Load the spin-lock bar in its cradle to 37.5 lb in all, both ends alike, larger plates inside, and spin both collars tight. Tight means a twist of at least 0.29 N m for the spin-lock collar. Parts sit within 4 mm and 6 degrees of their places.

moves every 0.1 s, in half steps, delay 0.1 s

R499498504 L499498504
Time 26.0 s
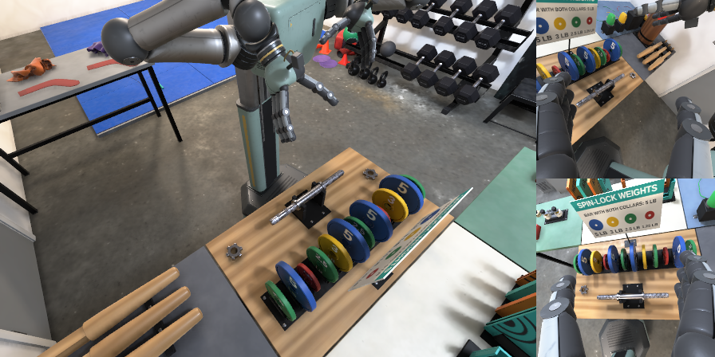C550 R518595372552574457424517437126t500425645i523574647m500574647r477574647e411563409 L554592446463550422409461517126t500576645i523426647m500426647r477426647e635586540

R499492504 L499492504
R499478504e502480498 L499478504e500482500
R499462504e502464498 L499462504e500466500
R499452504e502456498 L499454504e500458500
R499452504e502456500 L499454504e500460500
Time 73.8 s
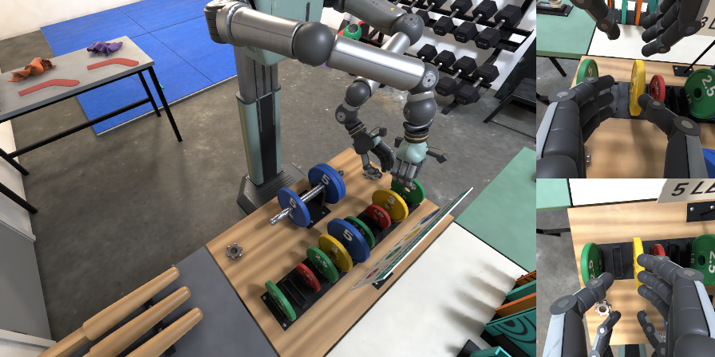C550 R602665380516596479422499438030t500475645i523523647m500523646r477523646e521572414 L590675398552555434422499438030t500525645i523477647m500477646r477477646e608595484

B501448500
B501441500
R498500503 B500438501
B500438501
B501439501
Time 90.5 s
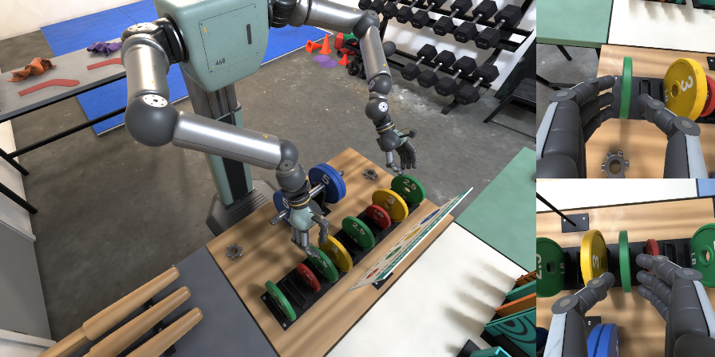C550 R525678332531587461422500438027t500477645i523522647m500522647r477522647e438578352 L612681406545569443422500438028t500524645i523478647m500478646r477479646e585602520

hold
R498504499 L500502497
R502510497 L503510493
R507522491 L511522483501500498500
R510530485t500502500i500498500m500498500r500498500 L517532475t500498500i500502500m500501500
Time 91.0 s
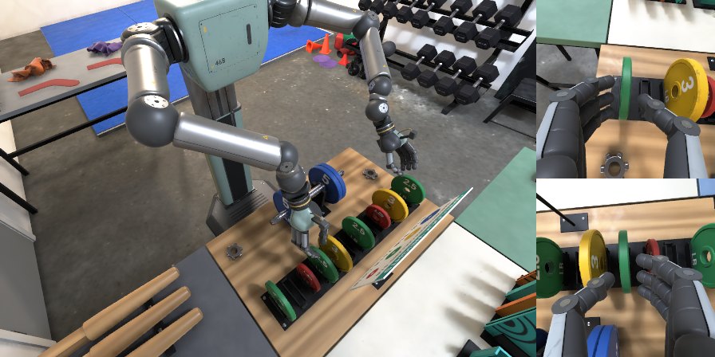C550 R526679332531587461422500438027t500477645i523522647m500522647r477522647e439578352 L613682405545569443422500438028t500524645i523478647m500478646r477479646e585603519

R510534485t500505500i500495500m500495500r500495500 L518534471t500495500i500505500m500505500r500504500e499512453
R508528486t500505500i500495500m500495500 L518528474i500505500e501502454
R505520491t500505500i500495500m500495500r500495500 L512518482500500500500t500495500i500505500m500505500e502496463
R501512496t500505500i500495500m500495500r500495500 L503510493t500495500i500505500m500505500r500504500e500498477
R500504500t500505500i500495500m500495500r500495500 Lt500495500i500505500m500505500
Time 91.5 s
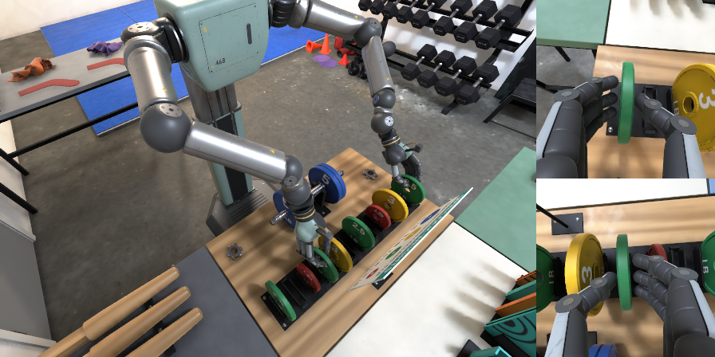C550 R529688328531587461422500438018t500481645i523517647m500517647r477517647e442584354 L618691398545569444422500438019t500519645i523483647m500482646r477482646e585605509

Rt500505500i500495500m500495500r500495500 L499496502t500495500i500505500m500505500r500504501
Rt500499500i500499500m500497500r500498500 Lt500495500i500501500m500502500r500504501
Rt500509496i500495498m500495498r500495498 L498498499t500501500m500499500r500504500
Rt500518491i500491496m500491496r500491496 Lt500498499i500502499m500502499r500501499
Rt500526486i500487494m500487494r500487494 Lt500489496i500508498m500507498r500505498
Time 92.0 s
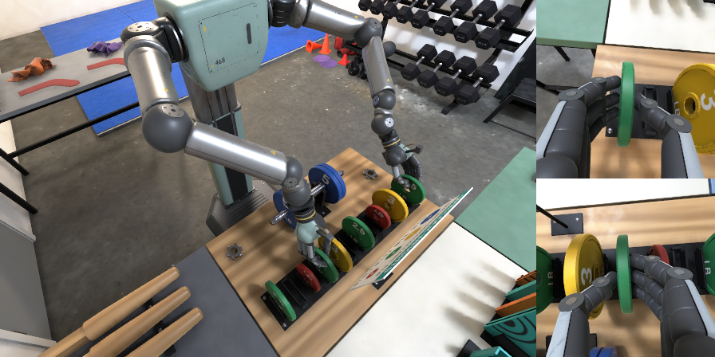C550 R529688328531587461422500438011t500484645i523513647m500513647r477513647e443584354 L618691398545570444422500438013t500516645i523486647m500485647r477486647e585605508

Rt500524488 L497496500t500480491i500512496m500511496r500510496
R496492502 L497492500t500475487i500515494m500514495r500513495e503492490
R494480501 L497480500
R494466501 L494466501r500513495
R487446510498500499500 L482446506t500476487
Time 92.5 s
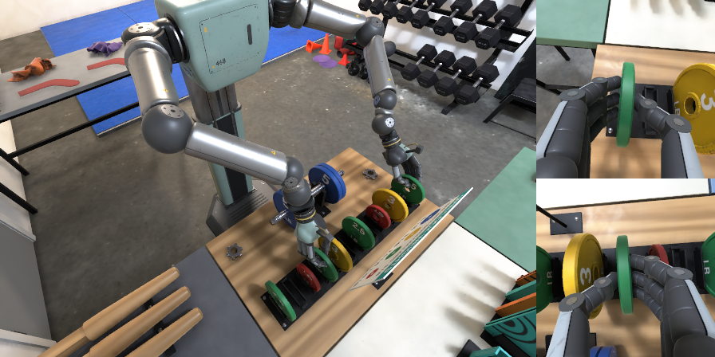C550 R529688328530587461422500438009t500485644i523513646m500512646r477512646e442584354 L618690398544570444422500438009t500514645i523487647m500487647r477487646e586604508

R471434523 L462434516
R446432539 L435434530
R430442549 L417444536
R422458550 L410460538
R420470546499500502500 L410474536501498498500
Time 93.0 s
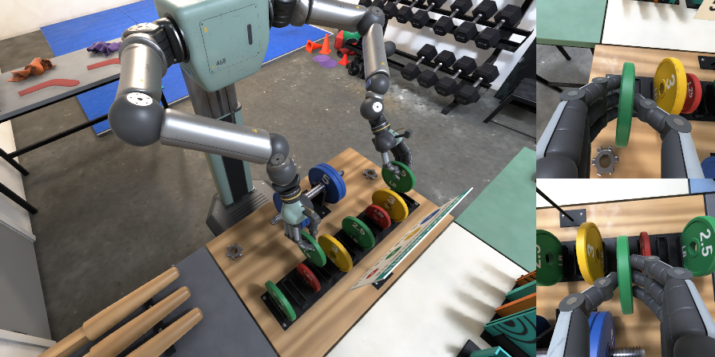C550 R517674336531587461422500438009t500486644i523513646m500512646r477512646e432575350 L604677404545570444422500438009t500514645i523488647m500487647r477487647e587598516

R416484538 L410488538
R414498531 L410500538
R416514535500502500500 L409512540
R423524546 L410518538
R437532560e484518498 L413528538e495518491
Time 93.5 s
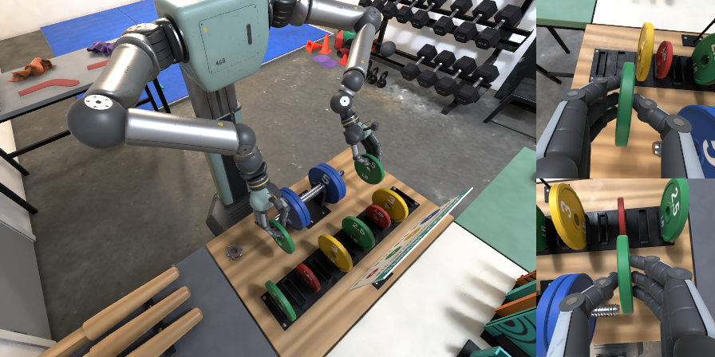C550 R495675346530587460421499438009t500486644i523513646m500513646r477512646e415573348 L581678414546570445422501437009t500514645i523487647m500487647r477487647e586600521

R453534565499500502500 L420532536e497508472
R469528557 L439528528e503496461
R480518541 L461516520498498499500e504494463
R491504521 L480504509e503496474
hold
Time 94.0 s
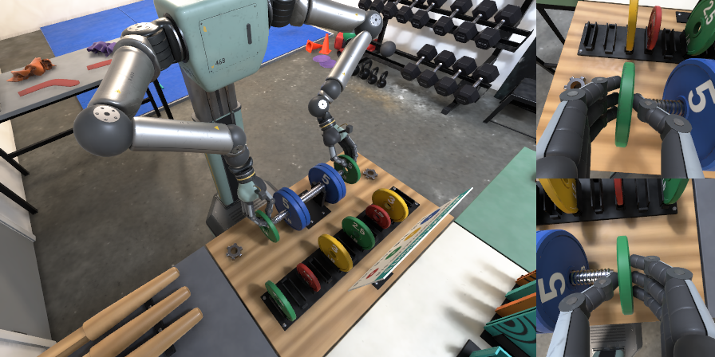C550 R486683359529587460421498438009t500486644i523513646m500513647r477512646e415579348 L565686420547570445423502437009t500514644i523487647m500487647r477487647e586601514

R498492503 L496492505
hold
R496492505 Lt500477488m500514494r500514494
hold
hold
L496496505
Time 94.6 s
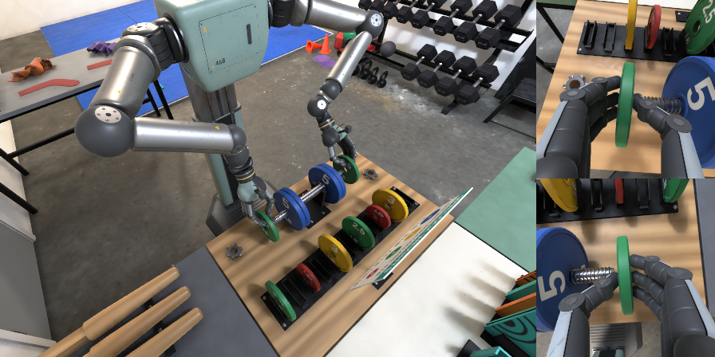C550 R486683359529587460421498438009t500486644i523513646m500513647r477512646e415579348 L565686420546570445423502437009t500514644i523487647m500487647r477487647e586601513

L497496507
hold
hold
hold
R499492504 L493492502
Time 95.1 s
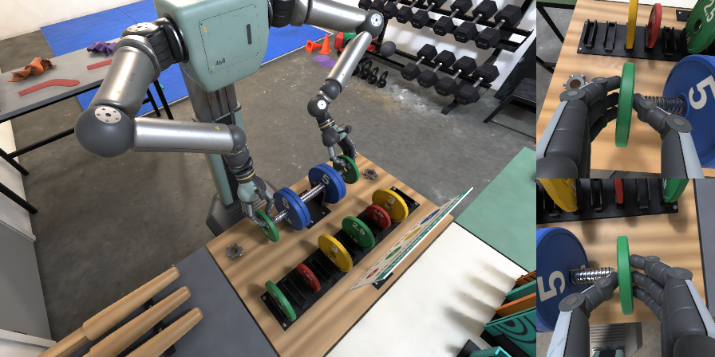C550 R486683359529587460421498438009t500486644i523513646m500513647r477512646e415579348 L565686421546570445423502437009t500514645i523487647m500487647r477487647e586600513

R502490504 L491490498501498498500
R505490507 L490490497502498497500e498504480
R504490508498502499500 L490492497501498496500e499502476
R504492508 L490490497e497504482
R505492509 L487494500e496508489
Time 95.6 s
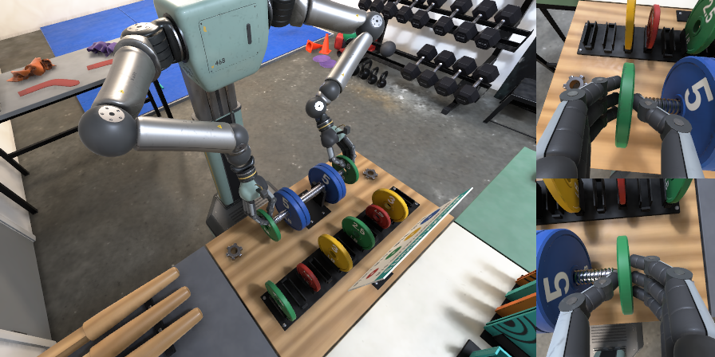C550 R488683360529587460421498439009t500486644i523513646m500513647r477512646e418579348 L564685419548569447424504436009t500514645i523487647m500487647r477487647e586601510

R506492512500500500500 L488494498e496506489
R504492511 L487494497e497504488
R503492510 L488494498e496506489
R504492511 L488492498e497506490
R502492510 L490492500e498504493
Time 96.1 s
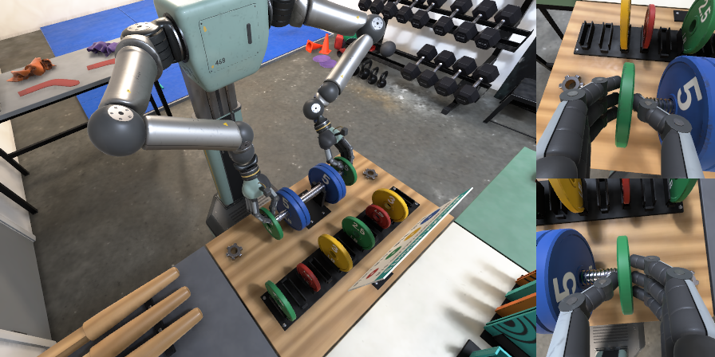C550 R490683361529587459421498439009t500486644i523513646m500513647r477512646e421579348 L561686418549569447424504435009t500514645i523487647m500487647r477487647e586602506

Ri500487494m500487494
hold
hold
hold
hold
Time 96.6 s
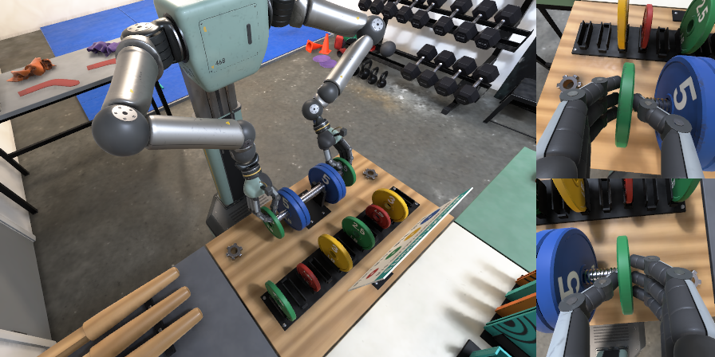C550 R490683362529587459421498439009t500486644i523513646m500513646r477512646e423579348 L561686417548570447424504435009t500514645i523487647m500487647r477487647e586602505

hold
R496490505
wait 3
R499492507 L492492501
R506492512 L487492497e496510492
R512492517500498497500 L481490492499502502500e496510486
R516498518501496496500t500518492i500490496m500490496r500491497 L477496487498504503500t500483492i500511495m500511495r500511495e498504483
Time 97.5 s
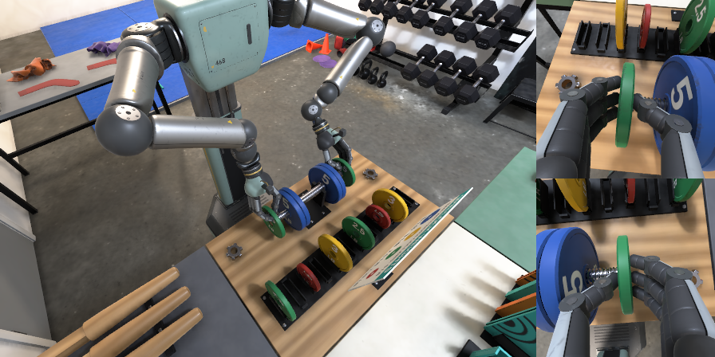C550 R492683363529587459421498439009t500486644i523512646m500512646r477513646e424580349 L559686416548570447424504436009t500514645i523487647m500487647r477487647e586603504

R512496517506492489500t500506498i500497499m500496499r500497499 L478496490493510509500t500494498i500504499m500504499r500504499e508464481
R506494515511488483500t500499500i500501500m500501500r500500499 L478494495490518515500t500501500i500499500m500499500r500499500e516436490
R501494511513486477500r500500499 L483490499489524520500e513442516
R498494509516484474500t500501499i500498499m500498499r500498499 L483490502487526523500t500499499i500501499m500502499r500502499e509464543
R497496507516480474500t500501499i500498499m500498499 L485492503486526524500t500500499i500502499m500502499r500503499e503490569
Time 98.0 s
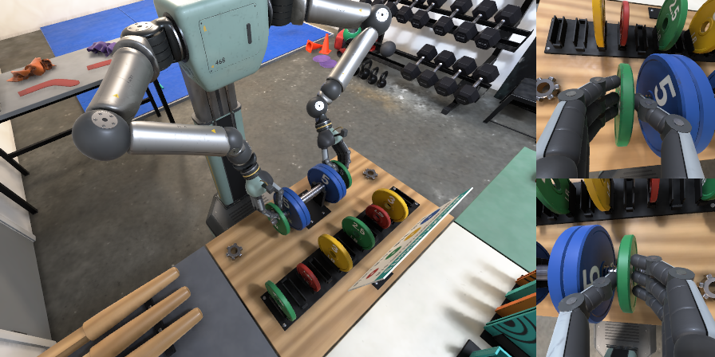C550 R495683367545584470428514432014t500484645i523515647m500515647r477515646e413581348 L556685413531570436416489447013t500515645i523484648m500484648r477483647e588593503

R497494507514480473500t500499499i500500499m500500499r500500499 L488494506487526526500t500502499i500500499m500501499r500501499e498500576
R499492507515480471500t500495499i500504499m500504499r500504499 L492494507487526526500t500505499i500496499m500497499r500498499e495500567
R499492507515478471500t500498500i500501500m500501499r500501500 L493492505486528524500t500502500i500499499m500500499r500501499e493502561
R496494505515478471500t500495500i500503500m500504499r500504500 L495494506486526524500t500505500i500496499m500498499r500498499
R495496503515478471500t500493500i500507499m500507499r500507500 L496494505486526524500t500506501i500494499m500495499r500495499
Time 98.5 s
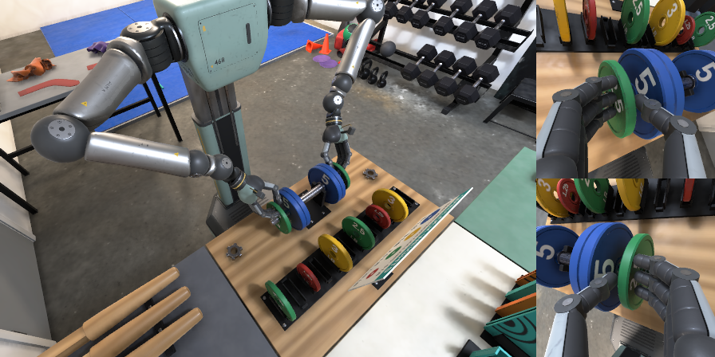C550 R495682369570571495451543424021t500480644i523519647m500519647r477519646e384587352 L553683414495564423412461474021t500520645i523480647m500481647r477481647e587591523

R495496503515478471500t500490500i500511499m500511499r500512500 L496492505487526526500t500511500i500490499m500491498r500490499
R495496503515478471500t500498500i500504500m500502500r500505500 L499492504487524526500t500503500i500497499m500497499r500496499
R492498504516478474500t500497500i500502500m500501500r500502500 L499494504486524524500t500503500i500498500m500497500r500497500
R493498505516478474500t500495500i500502501m500503501r500502500 L496494505486524524500t500504500i500498501m500497501r500497501
R498498506514478476500t500491500i500506500m500507500r500506500 L493494502486524524500t500508500i500494501m500493501r500493501
